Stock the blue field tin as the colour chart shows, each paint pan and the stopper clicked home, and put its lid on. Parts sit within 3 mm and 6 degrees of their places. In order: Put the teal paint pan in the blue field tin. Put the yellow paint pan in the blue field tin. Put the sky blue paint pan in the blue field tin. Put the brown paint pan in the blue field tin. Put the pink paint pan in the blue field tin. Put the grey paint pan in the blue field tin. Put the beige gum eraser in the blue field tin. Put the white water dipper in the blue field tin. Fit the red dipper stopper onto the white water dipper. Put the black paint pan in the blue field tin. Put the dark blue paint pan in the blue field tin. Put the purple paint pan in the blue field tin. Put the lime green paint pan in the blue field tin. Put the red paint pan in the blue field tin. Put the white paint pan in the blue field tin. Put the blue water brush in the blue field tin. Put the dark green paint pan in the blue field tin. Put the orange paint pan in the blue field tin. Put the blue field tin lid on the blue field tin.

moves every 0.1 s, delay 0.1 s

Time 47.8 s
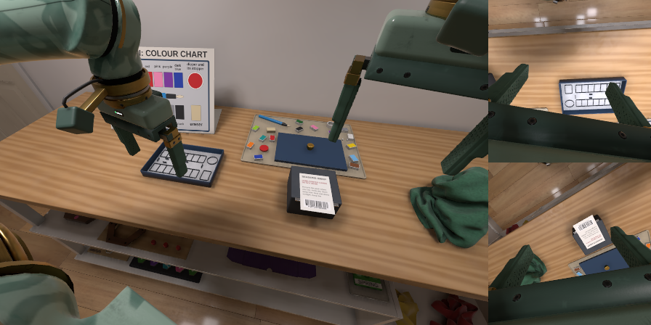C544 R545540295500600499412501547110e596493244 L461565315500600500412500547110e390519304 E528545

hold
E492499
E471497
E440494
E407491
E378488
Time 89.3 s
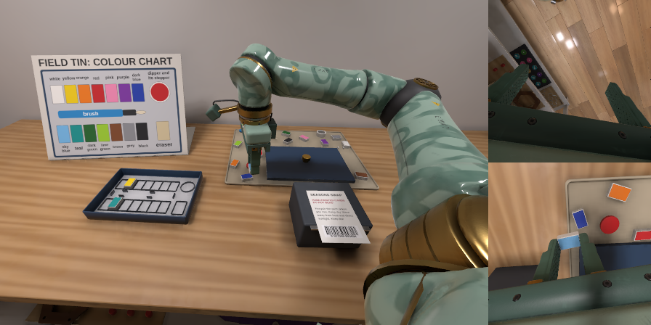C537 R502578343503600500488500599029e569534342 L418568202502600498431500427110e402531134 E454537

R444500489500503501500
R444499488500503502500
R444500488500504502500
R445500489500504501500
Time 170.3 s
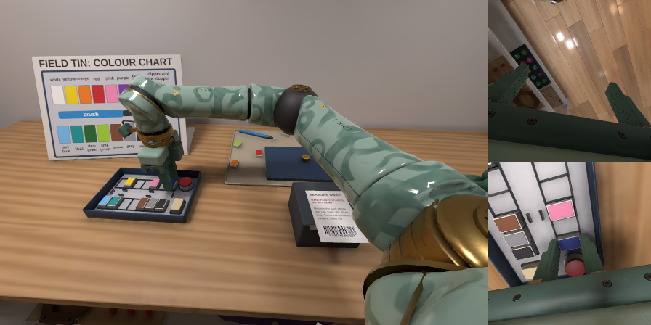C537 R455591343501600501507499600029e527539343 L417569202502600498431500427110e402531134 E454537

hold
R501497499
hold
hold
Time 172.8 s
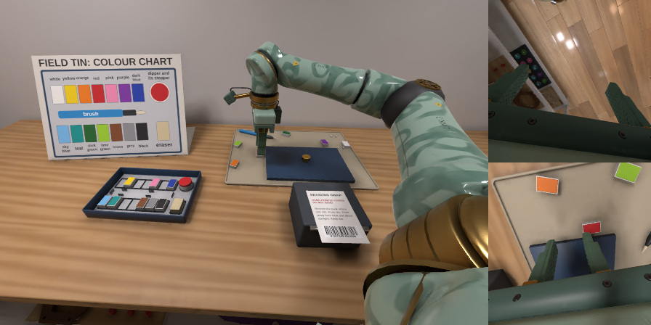C537 R519580371500600500497500600037e584537336 L417568202502600499431500427110e402531134 E454537

R551500522500498499500
R551501522501497500500
R551502522
R550502522500498499500
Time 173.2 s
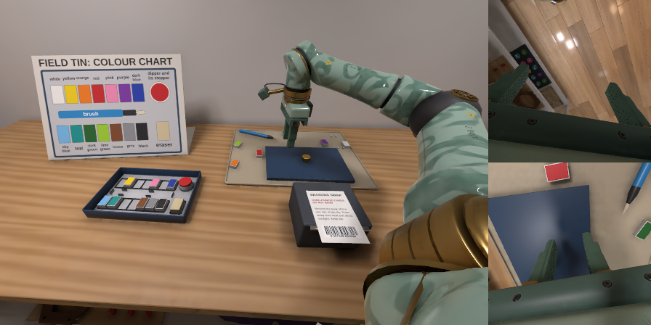C537 R541581380500600501493499600037e594539330 L417568202502600499431500427110e402531134 E454537

R550503523500498499500
R549504522500498499500
R546504520501498499500
R534505515501498499500
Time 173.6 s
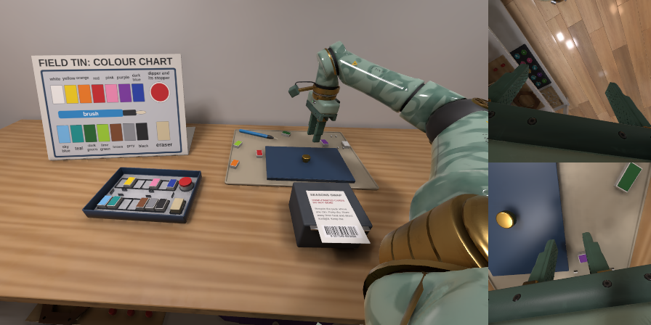C537 R562583390500600500490500599037e598541327 L417568202502600499431500427110e402531134 E454537

R523505510
R511503505
hold
hold
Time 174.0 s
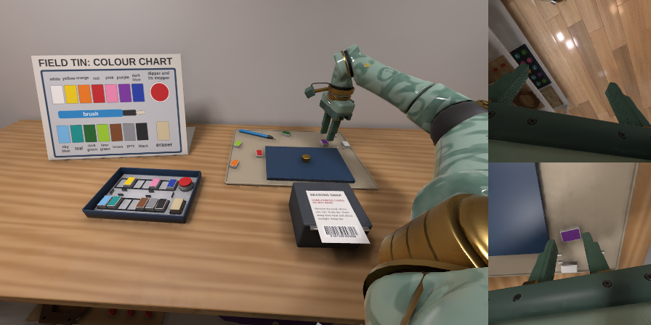C537 R570584393501600500488500599037e598541327 L417568202502600499431500427110e402531134 E454537

hold
hold
R500507500
R499515501500499500500
R500515501
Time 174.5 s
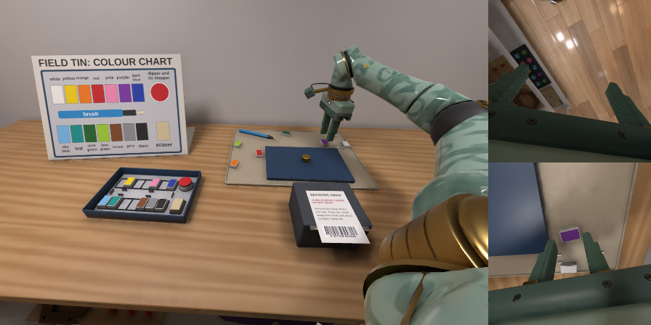C537 R570586393501600500488500599037e599541327 L417568202502600499431500427110e402531134 E454537

R500510500
R500505499
hold
hold
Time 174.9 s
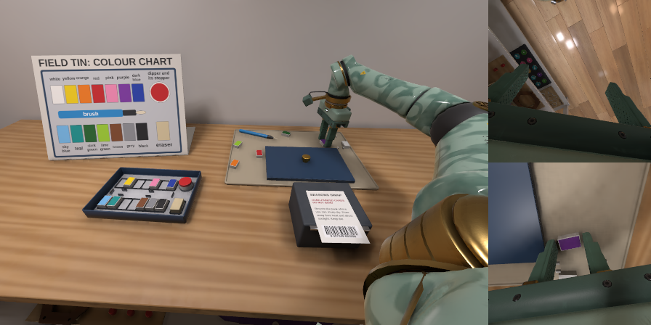C537 R570591393501600500487500599037e599541327 L417568202502600499431500427110e402531134 E454537

R500499500500500500463
hold
hold
hold
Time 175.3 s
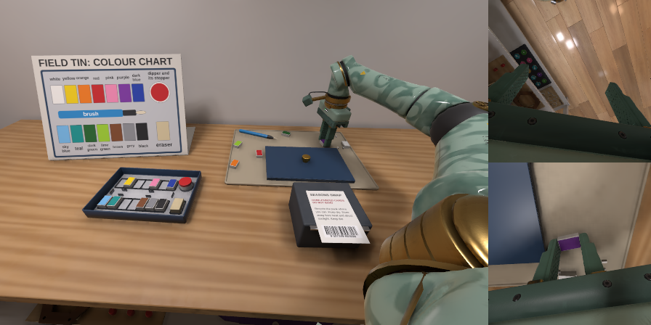C537 R570590394501600500487500599029e599541327 L417568202502600499431500427110e402531134 E454537

R501498500
R501491499
R499484498
R490483495500501500500
R479485491
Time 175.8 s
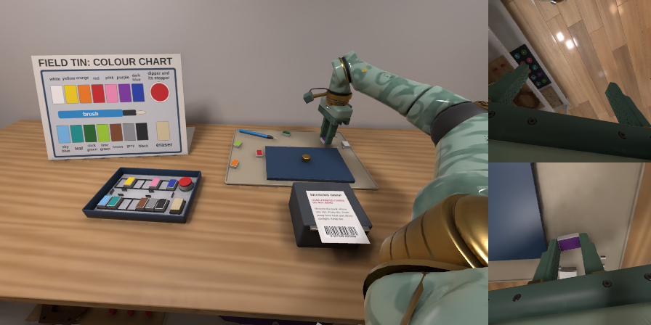C537 R569586393501600501488500599029e598541327 L417568202502600499431500427110e402531134 E454537

R465487486500501500500
R455489481499502500500
R451492478499503500500
R448494478
